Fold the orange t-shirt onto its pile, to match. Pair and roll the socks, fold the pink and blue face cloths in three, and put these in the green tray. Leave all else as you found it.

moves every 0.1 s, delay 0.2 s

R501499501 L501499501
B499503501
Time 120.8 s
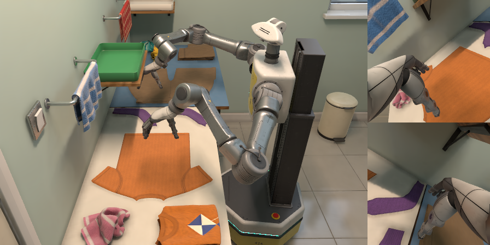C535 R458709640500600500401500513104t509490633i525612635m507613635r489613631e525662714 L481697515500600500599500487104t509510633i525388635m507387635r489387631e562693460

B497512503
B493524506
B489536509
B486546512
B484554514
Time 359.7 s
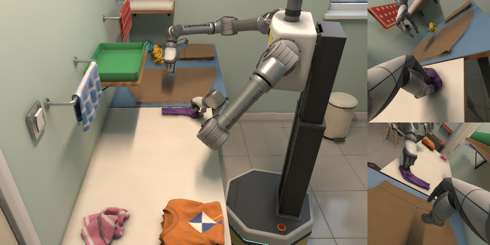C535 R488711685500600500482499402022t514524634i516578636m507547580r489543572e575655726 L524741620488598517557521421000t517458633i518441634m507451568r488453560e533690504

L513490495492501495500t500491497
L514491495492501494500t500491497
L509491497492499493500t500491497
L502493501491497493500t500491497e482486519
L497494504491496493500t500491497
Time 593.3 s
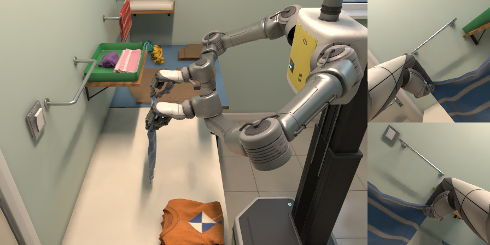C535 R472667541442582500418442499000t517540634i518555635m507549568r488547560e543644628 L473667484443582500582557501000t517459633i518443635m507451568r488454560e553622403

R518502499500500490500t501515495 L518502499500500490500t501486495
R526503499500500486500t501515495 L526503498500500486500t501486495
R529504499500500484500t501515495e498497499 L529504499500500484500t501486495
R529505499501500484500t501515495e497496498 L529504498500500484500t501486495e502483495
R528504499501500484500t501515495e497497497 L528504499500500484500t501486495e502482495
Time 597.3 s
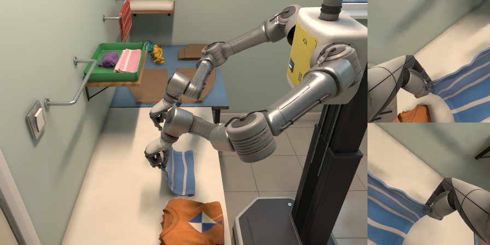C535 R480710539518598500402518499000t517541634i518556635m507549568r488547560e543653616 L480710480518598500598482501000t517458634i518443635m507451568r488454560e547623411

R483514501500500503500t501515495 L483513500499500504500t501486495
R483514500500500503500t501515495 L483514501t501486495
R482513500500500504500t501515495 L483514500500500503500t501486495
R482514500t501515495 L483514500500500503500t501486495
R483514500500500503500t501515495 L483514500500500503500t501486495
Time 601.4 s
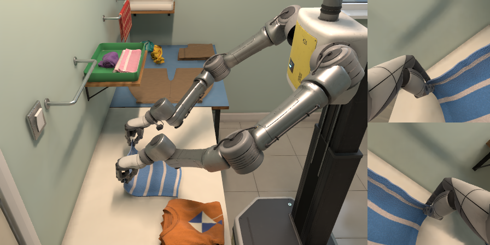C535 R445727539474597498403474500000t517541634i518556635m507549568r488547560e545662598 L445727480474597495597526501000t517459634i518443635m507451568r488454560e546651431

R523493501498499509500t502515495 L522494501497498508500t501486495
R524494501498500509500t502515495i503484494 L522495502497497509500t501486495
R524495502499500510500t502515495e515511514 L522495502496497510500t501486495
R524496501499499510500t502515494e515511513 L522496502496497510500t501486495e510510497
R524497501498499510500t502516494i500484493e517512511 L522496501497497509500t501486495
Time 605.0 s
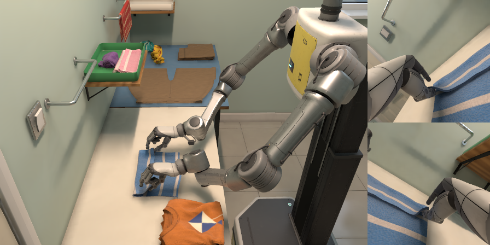C535 R467735539441580491419441500011t515532634i516569635m507547580r490544572e566681610 L466736480443579478580559506013t515470634i516429636m507453580r489456571e562670430

R521496501501501492500t500499500e504499510 L522496500503501492500t500501500i500499500
R522495501502501490500t500497500i500503500 L523495500504502490500t500503500i500496500
R522495500502501489500 L522494499504502489500t500500499i500499500
R518495500502501487500t500497500i500503500 L518494498504503487500t500503500i500497500
R513494500502500485500 L514495498505504485500t500501500i499500500e497482483
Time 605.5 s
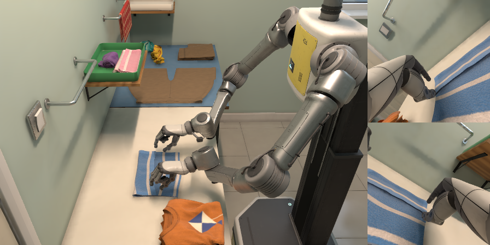C535 R478734539449586492414449500016t515528634i516573635m507547580r490544572e570682616 L477735480450585482586551507015t515472634i516427636m507453580r489456571e566668422

R510495500503500484500t500498500 L510495497505504485500t500503500i500497500e494479483
R510496499503501484500t500498500i500502500 L510495496504504484500t500501500i500499500
R510496499502501484500 L511495496504505484500t500502500i500497500
R510495500502500484500t500498500i500502500e484488498 L511494496505505484500t500501500i500499500
R510494500503500484500 L510495497505504484500t500502500i500498500
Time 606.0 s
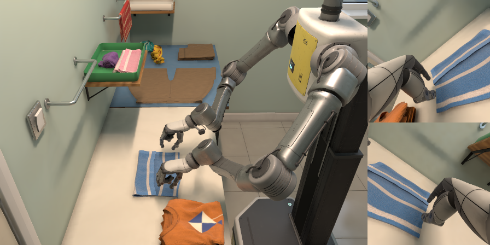C535 R486733539473596496404473499021t514525634i517576635m507547580r490544572e568679618 L485733479473596491596527504019t514474634i516424636m507453580r489456571e565659412

R510495500503501484500 L510496497504504484500
R507496499502501488500 L507497499503503489500
Lt500501500
hold
L501498500
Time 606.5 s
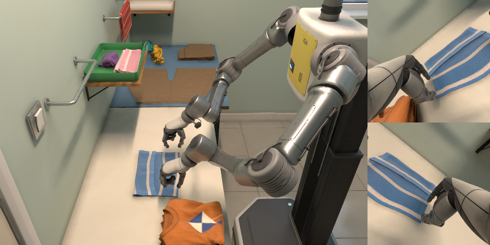C535 R492731538500600500400500500023t514523634i517578635m507547580r490544572e561675616 L491732477499600500600501497022t514476634i516422636m507453580r489456571e563649407

hold
R502500501 L502499501
R503500501 L503499501 B502500500
R505499501 L505499501 B504500500
R506499501 L506499500 B506500500
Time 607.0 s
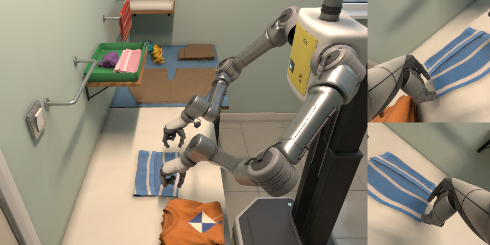C535 R492731538501600500400501500023t514523634i517578635m507547580r490544572e561674616 L491731477500600500600500497023t514477634i516422636m507453580r489456571e563649406

R508500501 L508500500 B508500500
R510499500 L510499500 B509500500
R512499500 L512499501e502498497 B511500500
R513499501 L514499501 B512499500
R514500501 L514499501 B513499500
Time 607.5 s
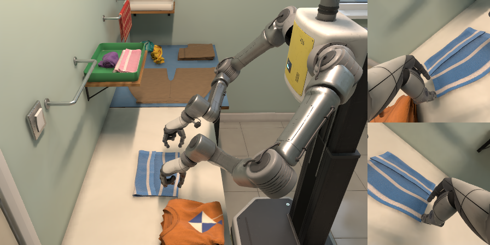C535 R492731538501600500400501500023t514523634i517578635m507547580r490544572e560676617 L491731477500600500600500497023t514477634i516422636m507453580r489456571e561649405

R515500501e504502504 L515500501 B514500500
R517499500e504501504 L516499501 B515500500
R517499500 L517499500 B516500500
R517500500 L518500500 B516499500
R518500501 L518499500 B517500500
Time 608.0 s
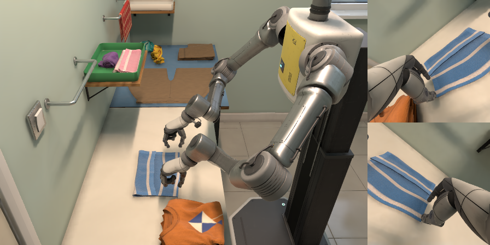C535 R492731539500600500400500500023t514523634i517578635m507547580r490544572e556677619 L492731477500600500600500497023t514477634i516422636m507453580r489456571e557649403

R518499501 L518499501 B517500500
R518499501 L518499501 B517500500
R517499500 L517500501 B516499500
R517499501 L517499501e503499497 B516499500
R517500501 L517499501e503499497 B516500500
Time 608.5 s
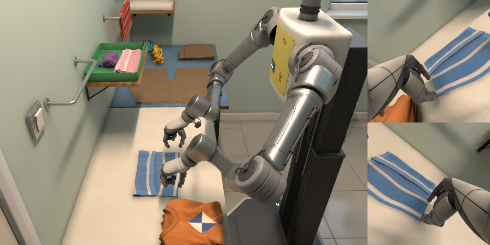C535 R493731538501600500400501500023t514523634i517578635m507547580r490544572e551680621 L492731477500600500600500497023t514477634i516422636m507453580r489456571e553651400

R515500501 L515499500 B515500500
R514499500e503501503 L514500500 B514500500
R514499500 L513499500 B512499500
R512499500 L512499501 B511500500
R511500501 L511499501 B510500500
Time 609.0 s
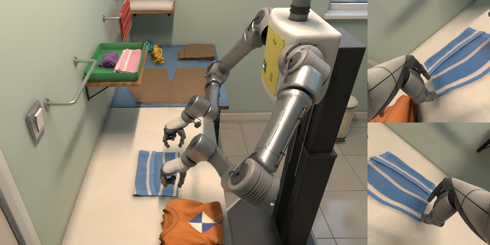C535 R492731539500600500400500500023t514523634i517578635m507547580r490544572e547682623 L492731477500600500600500497023t514477634i516422636m507453580r489456571e548651398

R509500501 L509499501 B508500500
R507499500 L507500500 B506500500
R506499500 L506499501 B504500500
B503500500
L502499501
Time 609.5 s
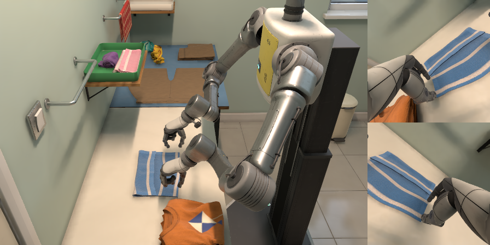C535 R492731539501600500400501500023t514523634i517578635m507547580r490544572e545683623 L492731477500600500600500497023t514477634i516422636m507453580r489456571e546652397

hold
hold
R501502501t500499500i500501500 L501502501
R501516502 L499516503500498500500t500501500i500499500
R500529503 L497529505500497500500
